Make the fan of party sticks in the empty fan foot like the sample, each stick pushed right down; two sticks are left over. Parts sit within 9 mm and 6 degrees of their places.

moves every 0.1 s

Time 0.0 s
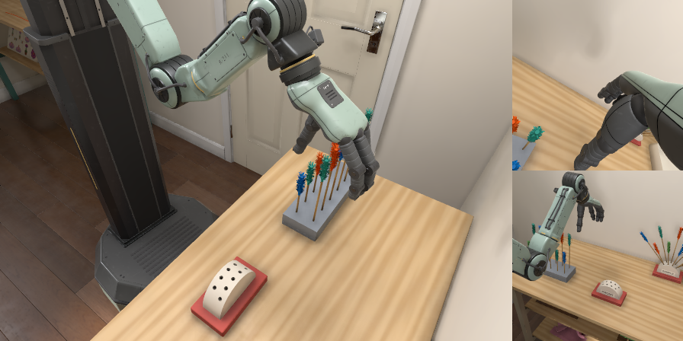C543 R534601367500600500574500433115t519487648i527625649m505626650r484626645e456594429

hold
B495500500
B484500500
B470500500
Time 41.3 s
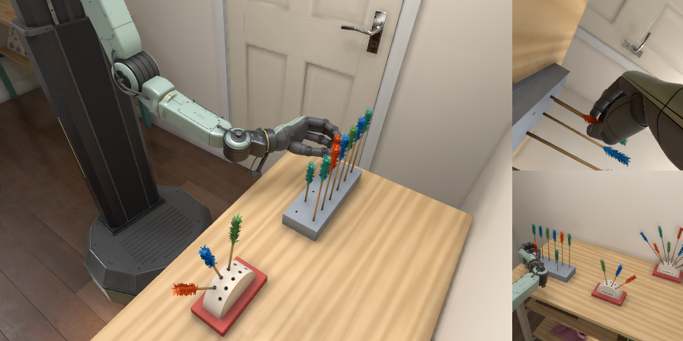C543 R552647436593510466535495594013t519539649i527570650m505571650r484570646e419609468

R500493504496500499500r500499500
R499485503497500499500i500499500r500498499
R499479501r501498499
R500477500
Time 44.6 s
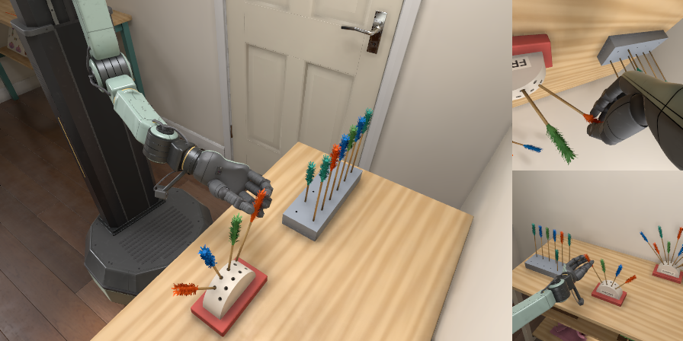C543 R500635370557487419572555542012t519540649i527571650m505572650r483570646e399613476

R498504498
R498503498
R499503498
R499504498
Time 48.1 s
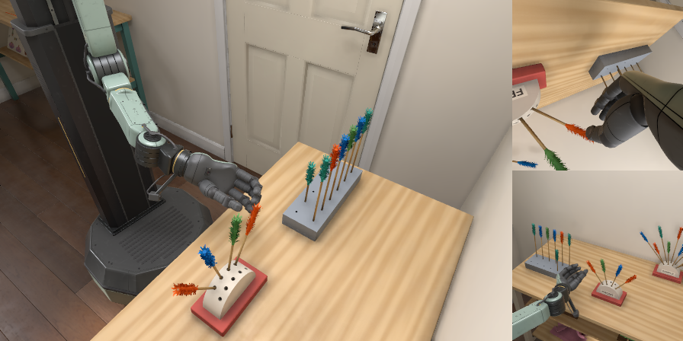C543 R495642381564491423570549552024t520535649i527577651m505578650r484578646e394613482

R528484529514489495500
R534481528514489494500
R536480529514489494500
R537480529515488494500
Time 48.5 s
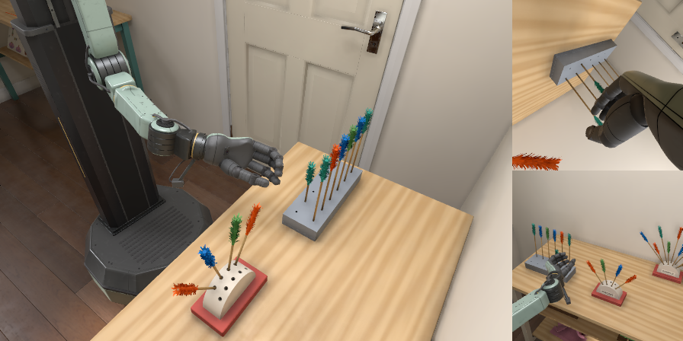C543 R510635395575501434563530572024t520535649i527577651m505578650r484578646e396613480

R538481528515488494500
R538483528514488494500
R538485529514488495500
R539487528514489495500
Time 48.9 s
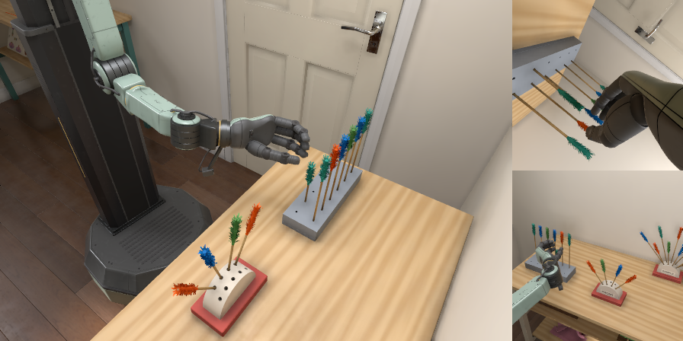C543 R527628408585508449551508586024t520535649i527577651m505578650r484578646e402613474

R535490523512491495500
R527494517508493496500
R517497510504496498500
R507498504502498499500
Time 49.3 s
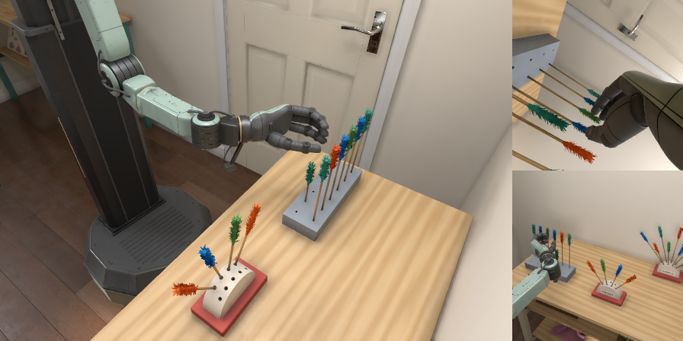C543 R537626415590509457544496590024t520535649i527577651m505578650r484578646e409612469

hold
hold
hold
R509502495
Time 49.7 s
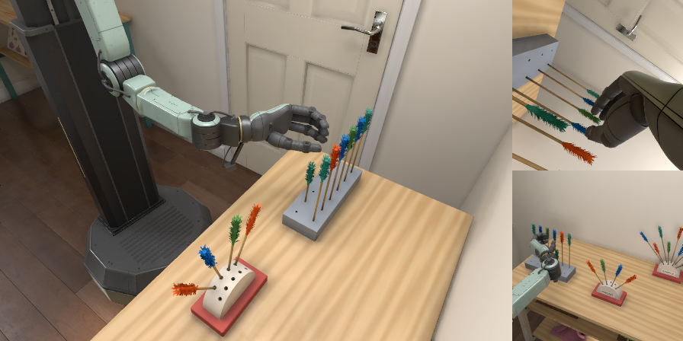C543 R537626415590509457543496590024t520535649i527577651m505578650r484578646e409612469

R518503490
R521502489
R520503490500500501500
R517502491
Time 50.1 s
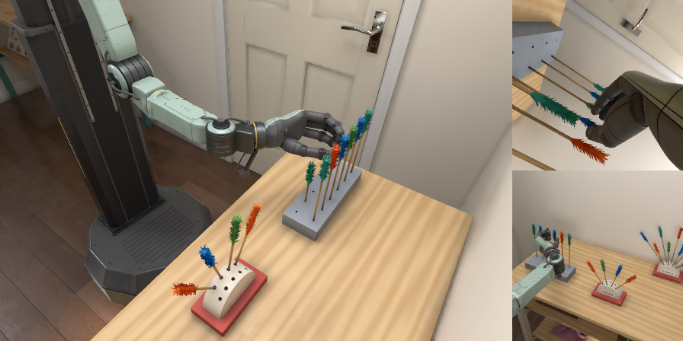C543 R547627410590510457543496590024t520535649i527577651m505578650r484578646e417609463

R513501493
R507500497
hold
hold
hold
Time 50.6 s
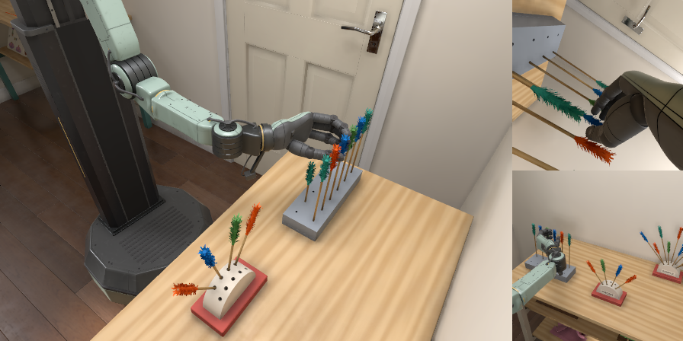C543 R549627409590510457543496590024t520535649i527577651m505578650r484578646e420608461

Rt500504500i500496500m500498500r500498500
Rt500507500i500493500m500494500r500495500
Rt500507500i500493500r500495500
Rt500507499i500492499m500494499r500495500
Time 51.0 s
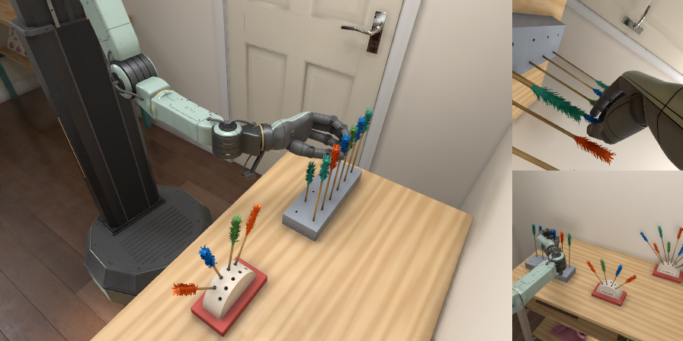C543 R549627409590510457543496590013t520540650i527572651m505573650r484573646e420608461

R500500500t500501499i500497499m501494500r500495500
Rt500504499i500496499m501499500r500493500
Rr500494500
R500497504498500500500m500501499r500498499
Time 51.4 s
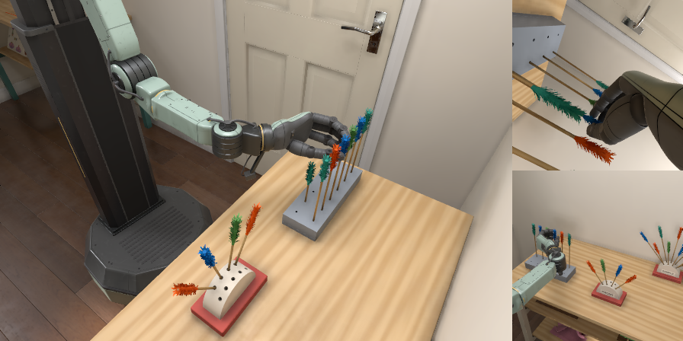C543 R549627409590510457543496590012t520539650i527570651m506571650r484568647e420608461

R499493507496500499500r500497499
R499486505
R499479502499500500500r500498499
R500477500
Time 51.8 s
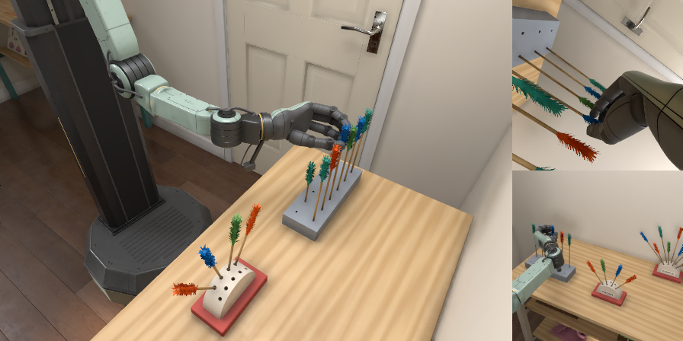C543 R549620411590508457543500590012t520539650i527570651m505571650r483569646e418609462

R500480500
R500487500
hold
hold
hold
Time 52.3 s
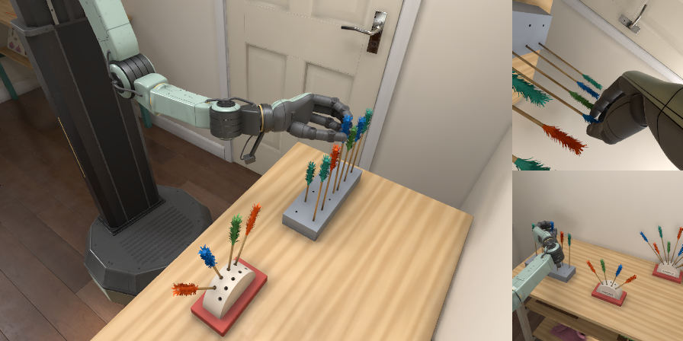C543 R549615411590508457543499590012t520539650i527570651m505571650r484568646e418609462

R502490494501501499500
R504479486502501499500
R502471475503502500500
R499469466504504499500
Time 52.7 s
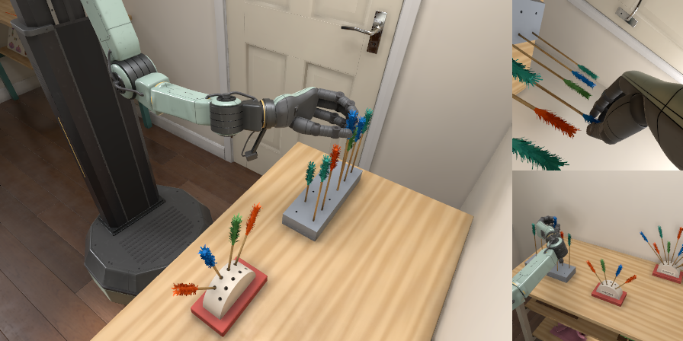C543 R550608405589508455545497589012t520539650i527570651m505571650r484568646e421607459

R492473460506506499500
R486479456507506499500
R480486455507506498500
R476492456507507498500
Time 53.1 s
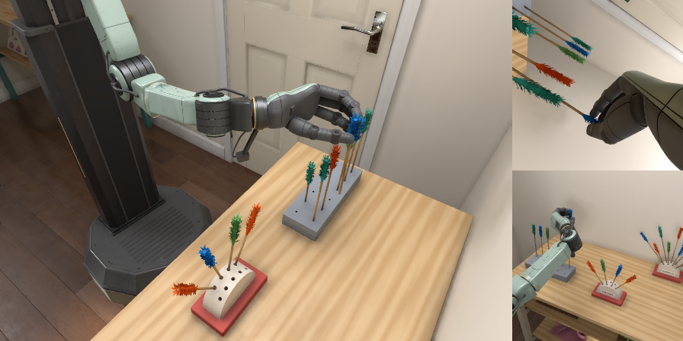C543 R546598388586511450551488585012t520539650i527570651m505571650r484568646e423604451

R473495457507507498500
R472498458507507498500
R469501459507507498500
R468502460506507498500
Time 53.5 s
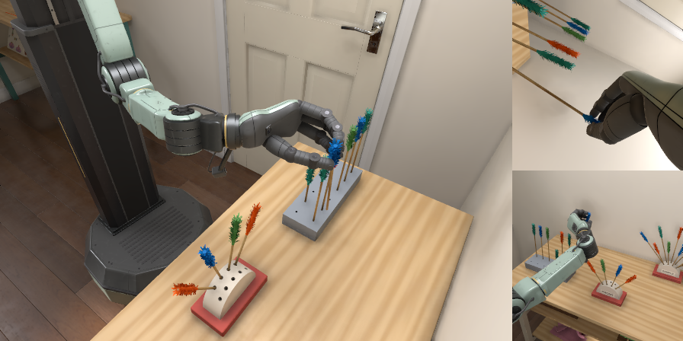C543 R533597369581515443559477578012t520539650i527570651m505571650r484568646e420603445

R467504461507507499500
R466505463507507499500
R464507464507506498500
R464508465507506498500
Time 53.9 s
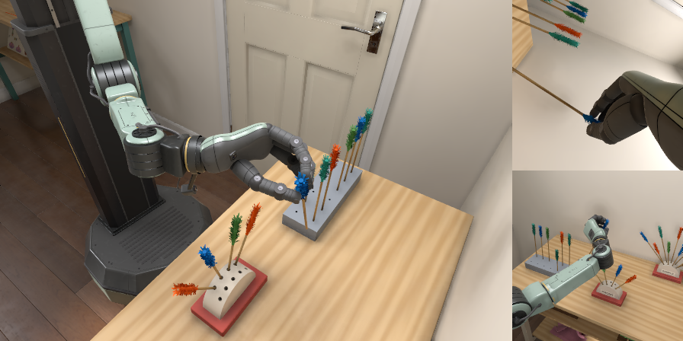C543 R516600349575520437566467568012t520539650i527570651m505571650r484568646e415602440

R463508465507507499500
R463509466506507499500
R462511468506507499500
R462512468507507499500
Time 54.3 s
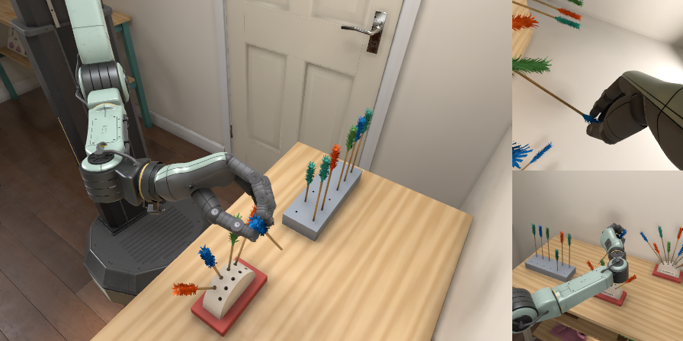C543 R499604334569525432571459557012t520539650i527570651m505571650r484568646e410600434

R462512469507506499500
R461513470507506499500
R461515471507507498500
R461516471507507498500
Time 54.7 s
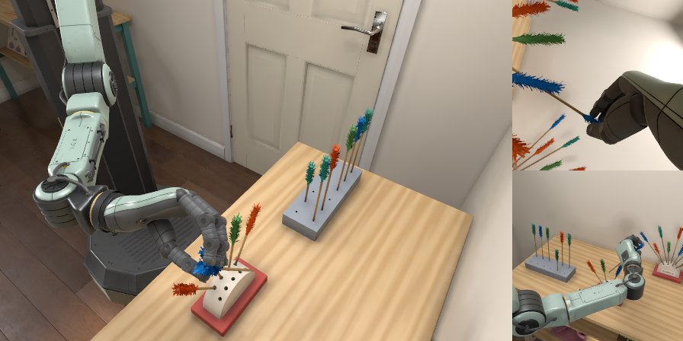C543 R482610320563531429575451545012t520539650i527570651m505571650r484568646e405597428

R461519473507507499500
R462520474507507499500
R467521478508507499500
R473520483507507499500
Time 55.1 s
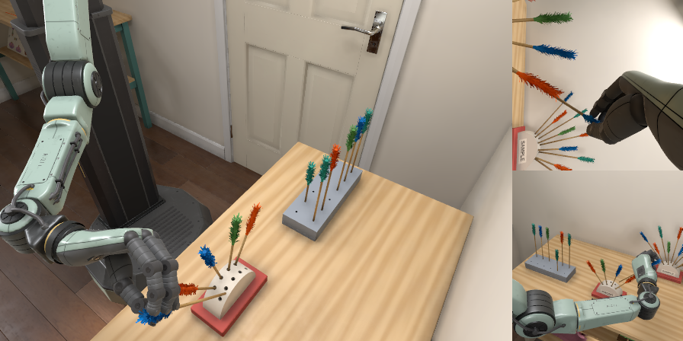C543 R467618309558537427577446534012t520539650i527570651m505571650r484568646e400593421

R485517493505505500500
R496513502503503500500
R501507504
hold
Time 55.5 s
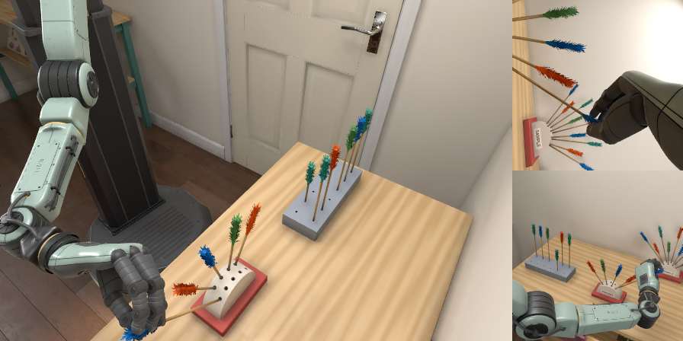C543 R461626307553541426578443525012t520539650i527570651m505571650r484568646e399593421

hold
hold
R501501501
R502502503
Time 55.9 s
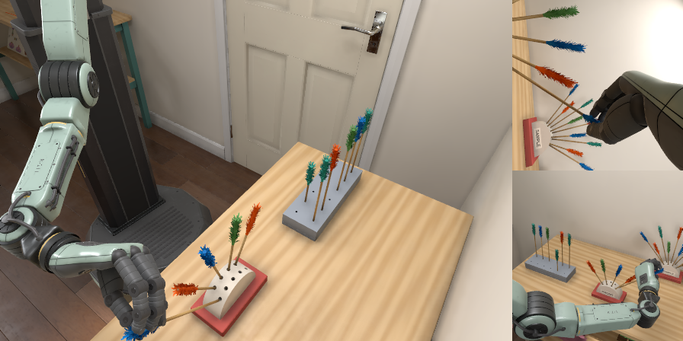C543 R461626307553541426579443525012t520539650i527570651m505571650r484568646e399593421

R502503504
R502504503
R502503502
hold
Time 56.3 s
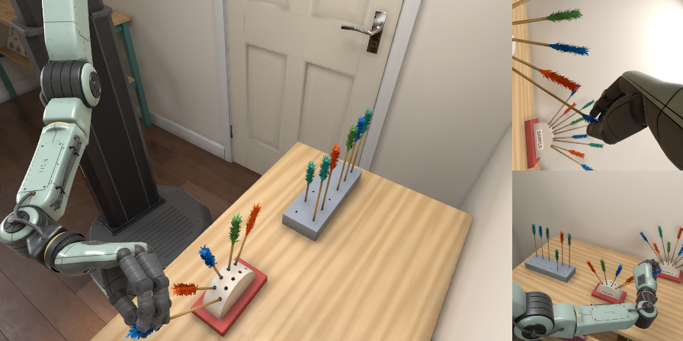C543 R462627308553541426579443525012t520539650i527570651m505571650r484568646e399594422

hold
hold
R501503503
R503507505
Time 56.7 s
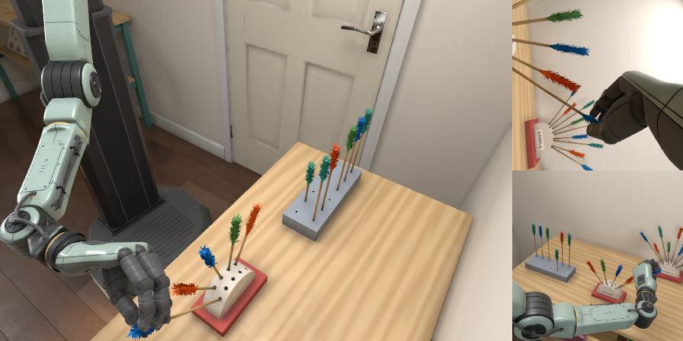C543 R462628309553541426579443525012t520539650i527570651m505571650r484568646e399594422

R504509505501500499500
R503509505
R501508503502500499500
R500507501503500498500
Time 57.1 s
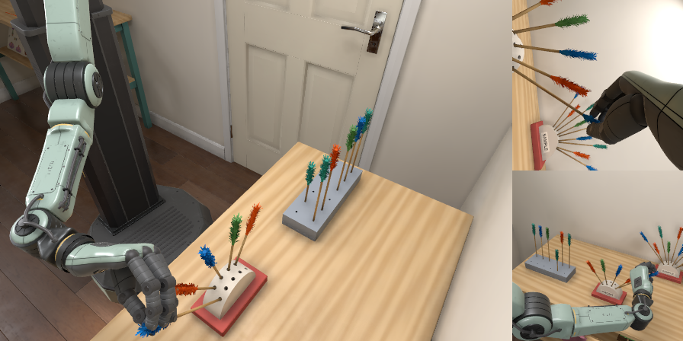C543 R464632311554542427578442524012t520539650i527570651m505571650r484568646e400594423

R500504500
hold
hold
hold
Rt500502499i500499499r500499500
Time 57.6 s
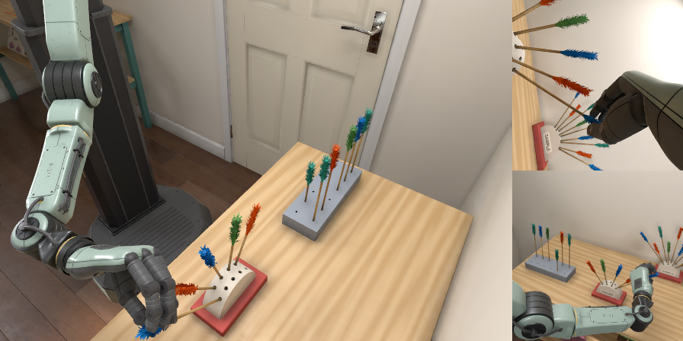C543 R464633311554542428577440523012t519539650i527570651m505571650r483568646e400594422

Rt501500500i500499500r500499500
R500500500t500499500i500501500m500501500r500501500
hold
Rt500499500i500502500m500502500r500502500
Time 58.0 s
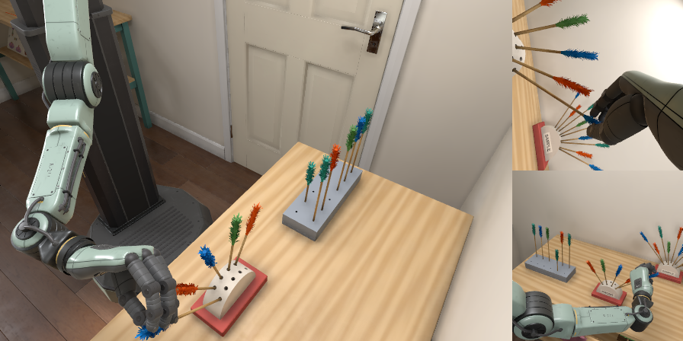C543 R464633311554543428577440523015t519538650i527571651m505572650r483569646e400594422

Rt500499500m500502500r500502500
Rt500495500i500505500m500505500r500505500
Rt500496499i500506499m500506500r500508500
Rt501498499m500504500
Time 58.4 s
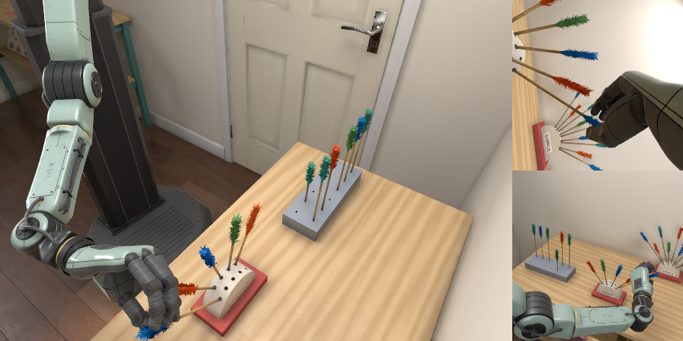C543 R464633311554542428577440523024t519534649i527576650m505577650r483576646e400594422

Ri500502499m500501500
Rm500499500
Rt500501500
R497498505
R491493513
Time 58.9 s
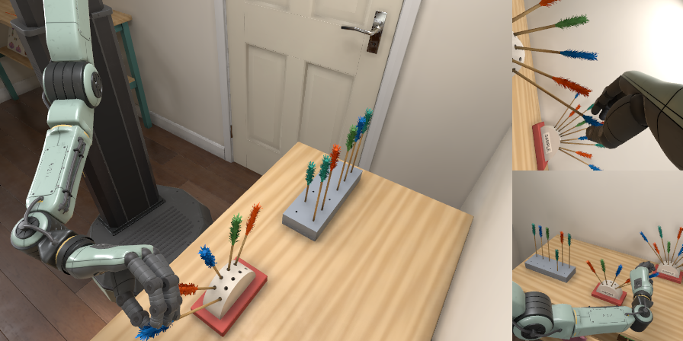C543 R463632312554543428577440523023t520535649i527577650m505577650r483578646e400595423

R489488523497498500500
R492485533493493501500
R500485540490489501500
R510487543488487501500
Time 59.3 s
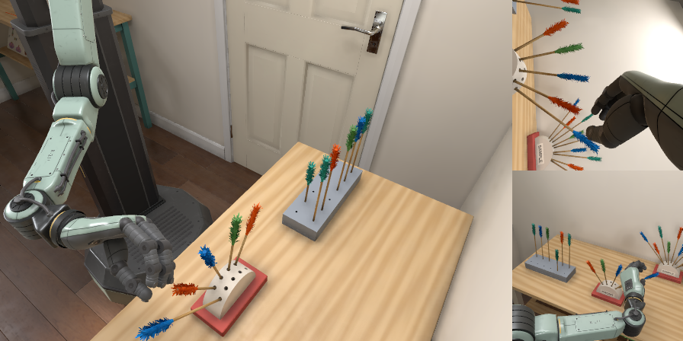C543 R460626325560537429575444535023t520535649i527577649m505577650r483578646e397602436

R519490545488486502500
R524492545488486502500
R527493544488487501500
R530495543489487501500
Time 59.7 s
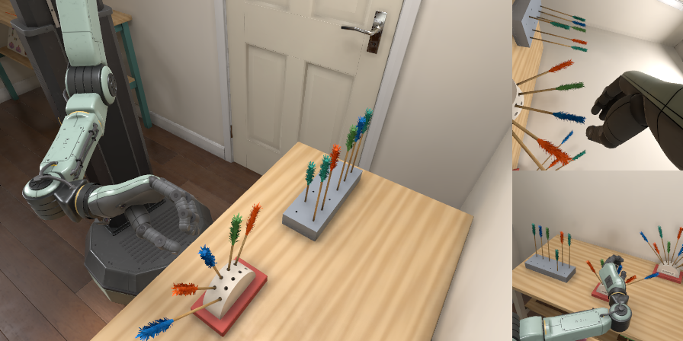C543 R470622345572527436568455558023t520535649i527577650m505577650r483578646e398607446

R532498541489487501500
R533499540489487501500
R535500539489488501500
R536502538490488501500
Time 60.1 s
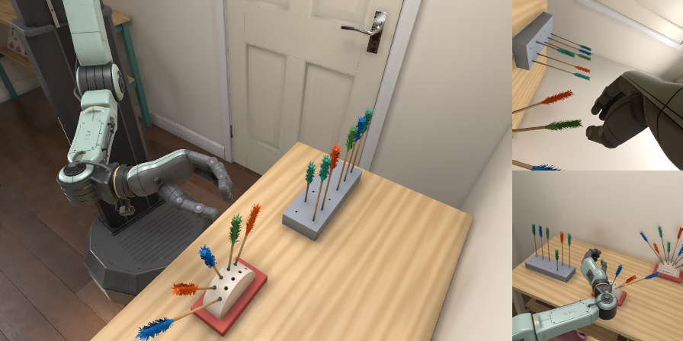C543 R484621364582518446557467576023t520535649i527577650m505577650r483578646e401609452

R537503536490488501500
R538504534490488501500
R540505532490488501500
R541506530490489501500
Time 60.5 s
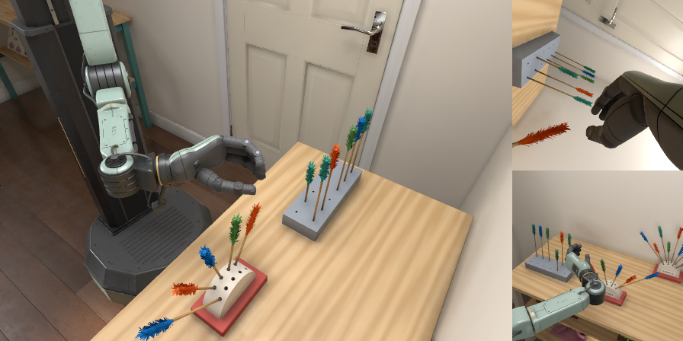C543 R502622380590512459543481589023t520535649i527577650m505577650r483578646e406609454

R541507528491490501500
R540507526492490501500
R535507522494492501500
R527505514496495501500
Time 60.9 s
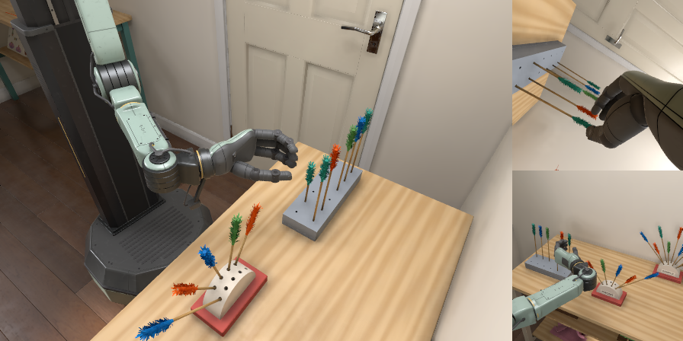C543 R519625392595509471530493595023t520535649i527577650m505577650r483578646e412607452

R516503508498497501500
hold
hold
hold
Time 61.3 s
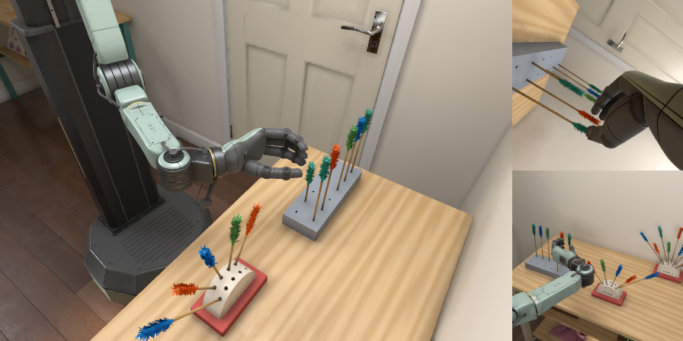C543 R523626394596509473528495596023t520535649i527577650m505577650r483578646e414607451

R500500500
R506500499
R514501496499499500500
R520501494
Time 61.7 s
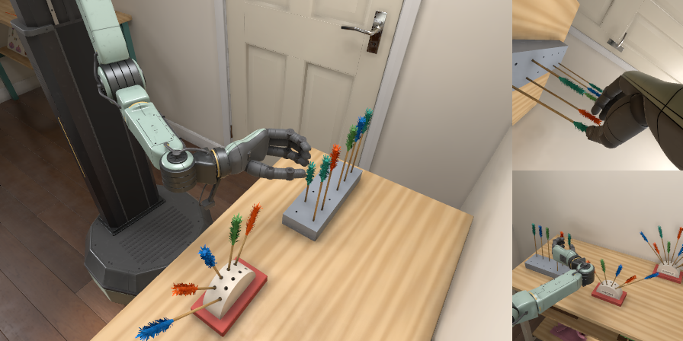C543 R526626394596509473527496596023t520535649i527577650m505577650r483578646e416606449

R522502494
R520502494
R516501495
R510500497
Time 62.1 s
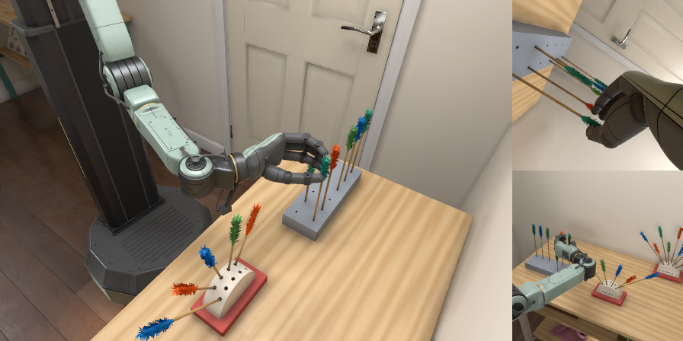C543 R535627391596509474527496596023t520535649i527577650m505577650r483578646e422602444

R504500499
hold
hold
Rt500502500m500499500r500497500
Rt500505500i500497500m500496500r500494500
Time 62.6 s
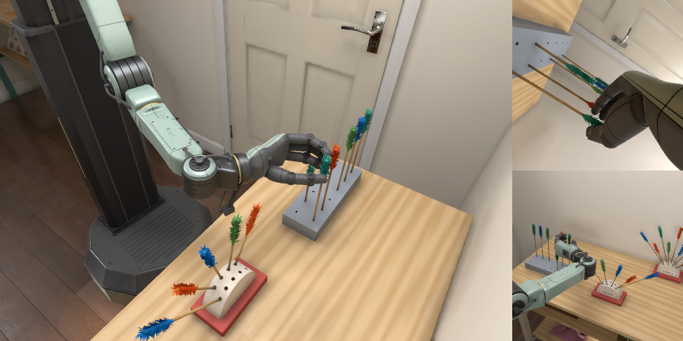C543 R536627391596509474527496596023t520535649i527577650m505577650r483578646e423601443

Rm500496500r500494500
Rt500505500i500497500m500495500r500494499
Rt500504500i500496500m500495500r500494499
Rt499500500m500495500r500499500
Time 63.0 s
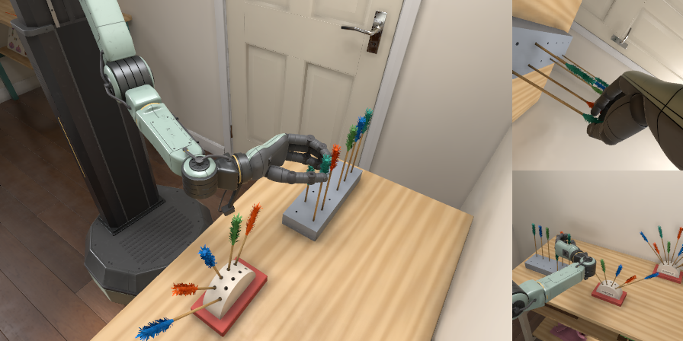C543 R536627391596509474527496596014t520540649i527574650m505572650r483571646e423601443

Ri500496500m500501500
Rt500500499i500496500
Ri500496500
Rt500504499i500501500m500499500r501498499
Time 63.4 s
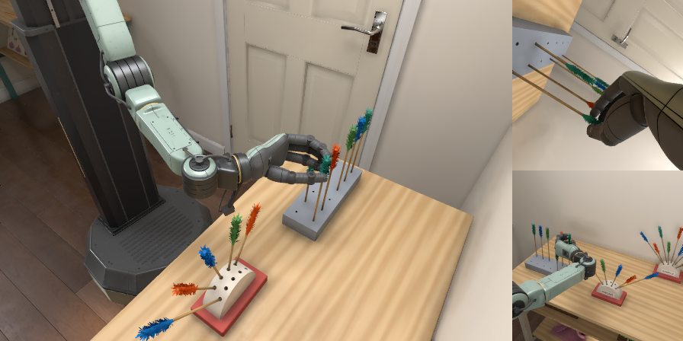C543 R536627391596509474527496596014t519538649i527570650m505572650r483571646e423601443

R500500501i500501500m500498500
R500497504498500500500r500499500
R499493507496500499500
R499485505
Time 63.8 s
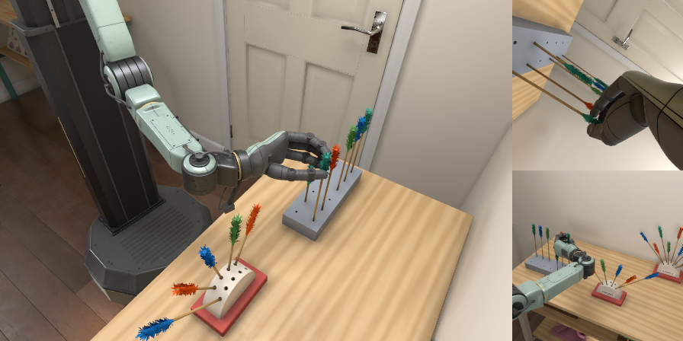C543 R536625392596508473527499596013t519540649i527571650m505571650r484571646e422602445

R500479502r500498499
R500477500
R500480499
R500488499i500499499
